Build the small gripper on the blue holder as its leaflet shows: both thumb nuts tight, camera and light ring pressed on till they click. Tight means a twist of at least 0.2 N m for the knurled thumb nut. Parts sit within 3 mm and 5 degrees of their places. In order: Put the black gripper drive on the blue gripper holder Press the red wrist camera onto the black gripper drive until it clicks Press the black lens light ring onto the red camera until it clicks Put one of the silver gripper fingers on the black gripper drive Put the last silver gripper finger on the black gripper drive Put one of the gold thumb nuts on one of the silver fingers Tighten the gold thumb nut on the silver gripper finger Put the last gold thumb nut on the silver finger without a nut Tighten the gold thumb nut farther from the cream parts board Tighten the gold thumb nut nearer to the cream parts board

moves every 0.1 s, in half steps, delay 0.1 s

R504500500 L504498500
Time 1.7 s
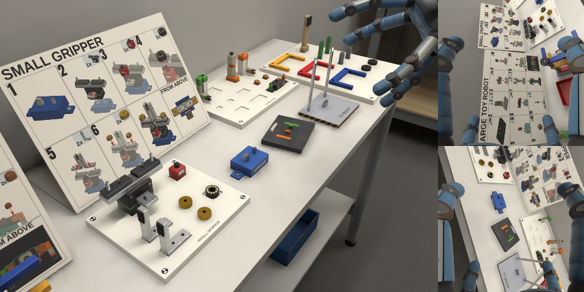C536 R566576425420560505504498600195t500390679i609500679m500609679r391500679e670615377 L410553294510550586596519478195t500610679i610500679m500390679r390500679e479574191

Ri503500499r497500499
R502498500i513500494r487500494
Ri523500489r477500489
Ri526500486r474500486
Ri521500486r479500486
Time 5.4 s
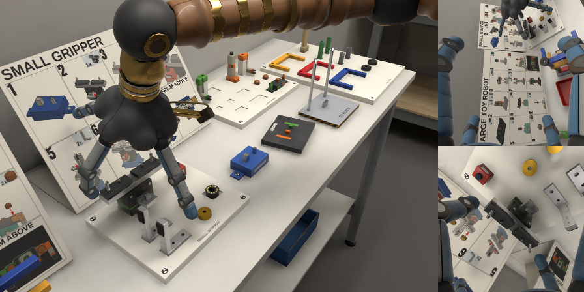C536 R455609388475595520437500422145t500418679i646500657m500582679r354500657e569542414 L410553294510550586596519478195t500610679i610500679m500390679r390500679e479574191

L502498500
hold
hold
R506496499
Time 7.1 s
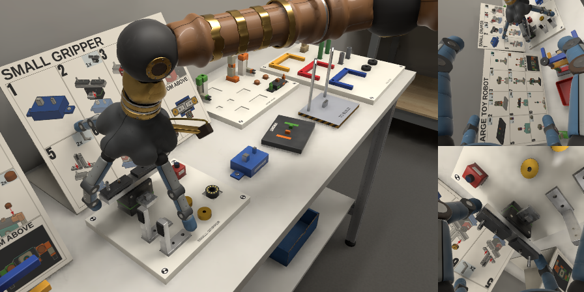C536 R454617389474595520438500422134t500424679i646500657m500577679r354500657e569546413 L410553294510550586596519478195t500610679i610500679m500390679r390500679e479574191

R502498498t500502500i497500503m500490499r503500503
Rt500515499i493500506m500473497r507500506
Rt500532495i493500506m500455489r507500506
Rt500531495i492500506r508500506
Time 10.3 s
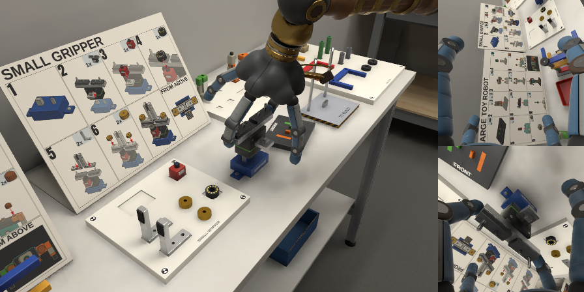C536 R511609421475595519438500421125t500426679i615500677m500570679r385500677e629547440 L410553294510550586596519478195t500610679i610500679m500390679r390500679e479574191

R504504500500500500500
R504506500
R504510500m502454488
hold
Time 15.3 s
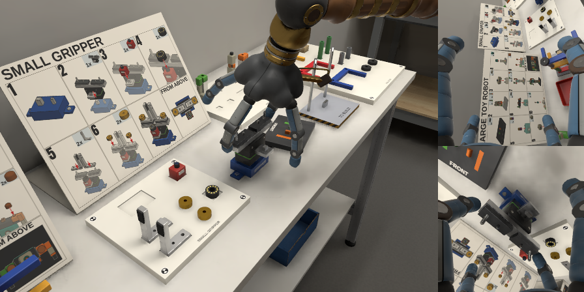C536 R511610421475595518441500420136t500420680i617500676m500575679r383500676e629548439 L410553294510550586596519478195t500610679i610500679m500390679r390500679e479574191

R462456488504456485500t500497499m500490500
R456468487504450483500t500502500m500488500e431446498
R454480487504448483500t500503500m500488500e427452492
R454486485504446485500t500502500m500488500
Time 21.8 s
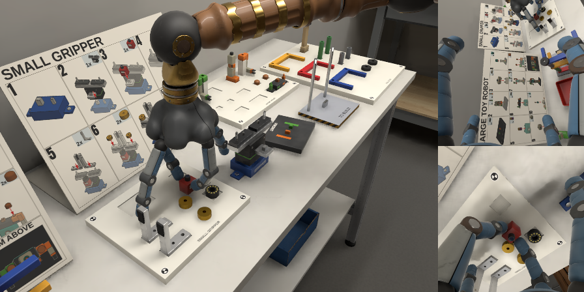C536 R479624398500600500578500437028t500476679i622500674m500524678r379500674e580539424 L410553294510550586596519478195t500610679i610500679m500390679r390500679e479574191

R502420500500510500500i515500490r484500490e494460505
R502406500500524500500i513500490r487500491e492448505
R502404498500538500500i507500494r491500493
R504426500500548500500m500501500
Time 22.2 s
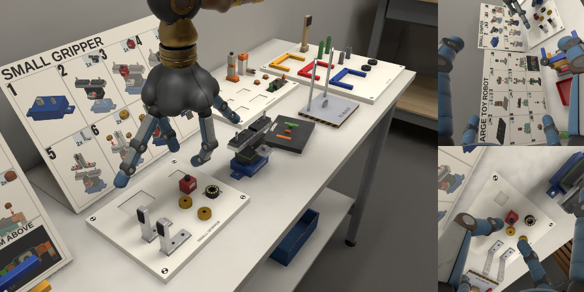C536 R479605398499600500568501427041t500469679i640500663m500530678r357500661e580530426 L410553294510550586596519478195t500610679i610500679m500390679r390500679e479574191

R504456500500556502500i505500496r498500498
R504482500500560502500e494498497
R502496500500560502500r499500499e491502495
R502508500500560502500i502500498
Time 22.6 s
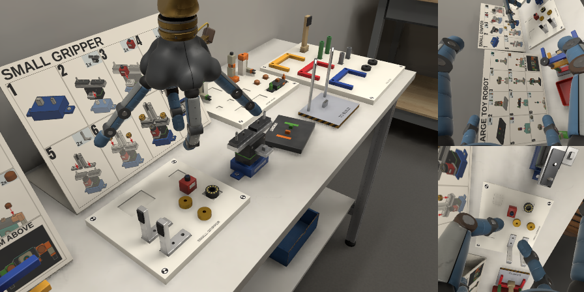C536 R479597398498600502530502405041t500469679i645500659m500531678r355500658e581526427 L410553294510550586596519478195t500610679i610500679m500390679r390500679e479574191

R504516500498560502500e496512496
R504520500498560502500
R504522500500560504500
R504528500500558504500
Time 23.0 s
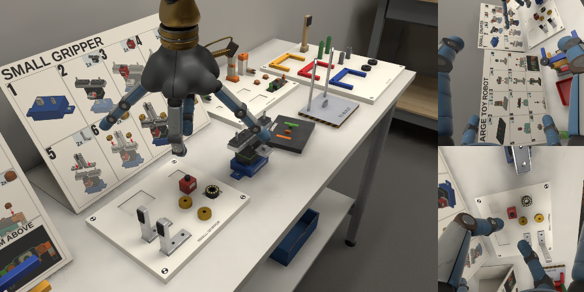C536 R479601398497600502483502402042t500469679i646500657m500531678r354500658e581528427 L410553294510550586596519478195t500610679i610500679m500390679r390500679e479574191

R504536500498558504500
R504550500498554502500e499534492
R504558500498544502500e497534490
R502550500500524502500e497532490
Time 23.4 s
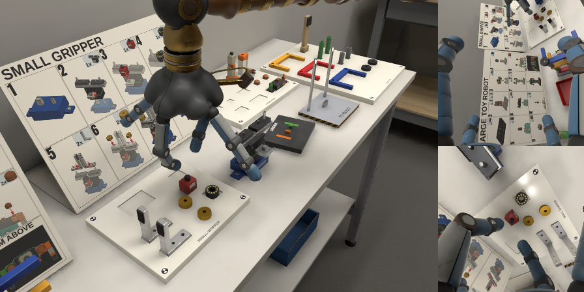C536 R479611398496600503443500418042t500469679i646500657m500531678r354500658e582535426 L410553294510550586596519478195t500610679i610500679m500390679r390500679e479574191

R502536500500508502500e495522492
R504516500
hold
hold
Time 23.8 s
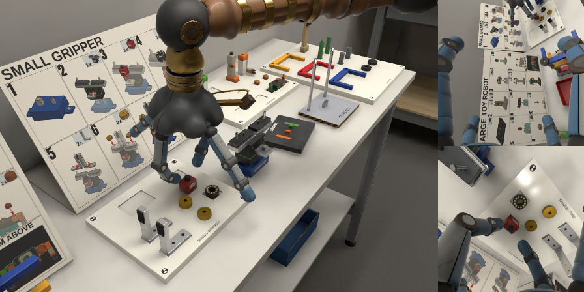C536 R479618398495600504437500422042t500469679i646500657m500531678r354500658e583540425 L410553294510550586596519478195t500610679i610500679m500390679r390500679e479574191

hold
R502506502
R500516502
R502526500
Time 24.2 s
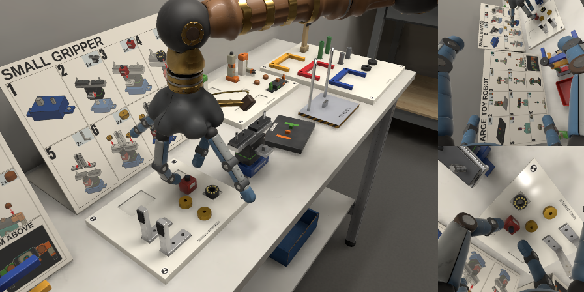C536 R479619398495600504437500422042t500469679i646500657m500531678r354500658e583540425 L410553294510550586596519478195t500610679i610500679m500390679r390500679e479574191

R502530500t500502500m500498500
R502526500502500500500t500505500m500496500
R504516500
R504508500t500505500m500496500
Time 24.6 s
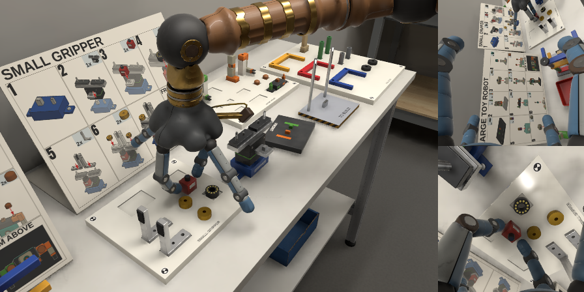C536 R479625398496600504437500422036t500473679i646500657m500528679r354500658e582544424 L410553294510550586596519478195t500610679i610500679m500390679r390500679e479574191

Rt500505500m500496500
Rt500505500m500496500
Rt500505500m500496500
Rt500505500m500495500
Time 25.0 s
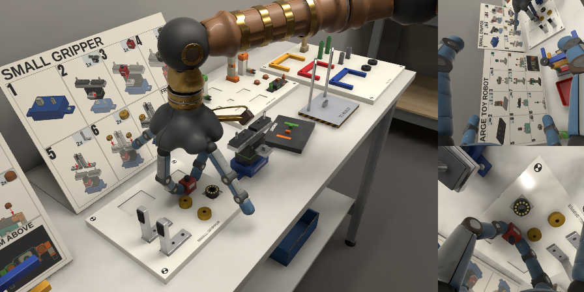C536 R479626398495600504437501422026t500478679i646500657m500524679r354500658e582544424 L410553294510550586596519478195t500610679i610500679m500390679r390500679e479574191

Rt500503498i499500501m500496498
R502496500t500507495i494500505m500488493r504500504
R502484500t500512492i493500506m500481488r507500506
R504468500t500513492i492500506m500481489r508500506
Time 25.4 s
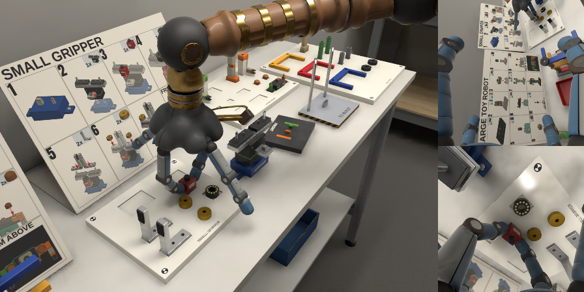C536 R479625398496600504437501422023t500480678i643500660m500522678r356500660e582544424 L410553294510550586596519478195t500610679i610500679m500390679r390500679e479574191

R510444501t500513493i492500506r508500506e501472508
R520426502i492500506r508500506e508460515
R541420504i492500505r508500505e525462523
R561428503i492500505r508500505e542470530
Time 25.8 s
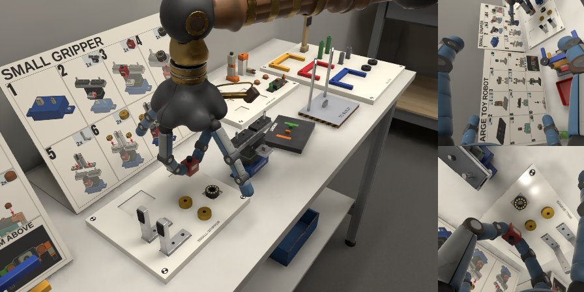C536 R482612398495600505437501422022t500480678i633500668m500522678r366500667e584538426 L410553294510550586596519478195t500610679i610500679m500390679r390500679e479574191

R581450507i492500505r508500505e558482534
R594472512i492500505r508500505e570494534
R595482522498498498500i491500505r509500505e578496534
R591484536
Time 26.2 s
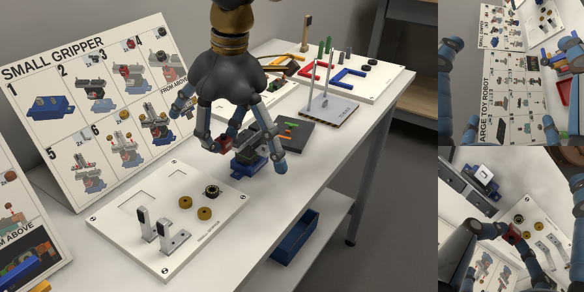C536 R499602400494600505437500422022t500480678i623500674m500522678r376500674e598534435 L410553294510550586596519478195t500610679i610500679m500390679r390500679e479574191

R580488553
R569496563i497500501r503500501
R554522554e558508512
R537548540i497500501r503500501
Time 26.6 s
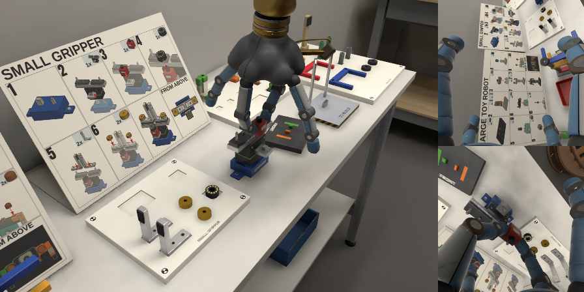C536 R516601412495600504438500422022t500480678i617500676m500522678r383500676e617534441 L410553294510550586596519478195t500610679i610500679m500390679r390500679e479574191

R518548520
R507534505
R504516500
R504504500
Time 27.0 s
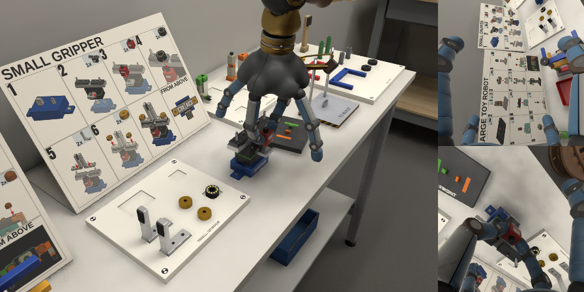C536 R519611416496600504438500422022t500480678i615500677m500522678r384500677e623538441 L409553294510550586596519478195t500610679i610500679m500390679r390500679e479574191

hold
hold
R502502502
R502504502
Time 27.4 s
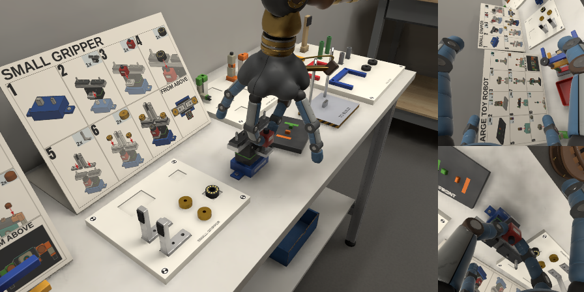C536 R519611416495600504438500422022t500480678i615500677m500522678r384500677e623538441 L410553294510550586596519478195t500610679i610500679m500390679r390500679e479574191

R502506502500498502500
R504506502
R504506502
R504504502
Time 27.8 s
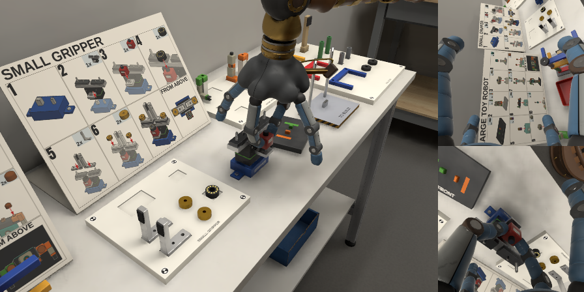C536 R519613416495600504439500421022t500480678i615500677m500522678r384500677e624539441 L410553294510550586596519478195t500610679i610500679m500390679r390500679e479574191

R502504500
hold
hold
R504500498
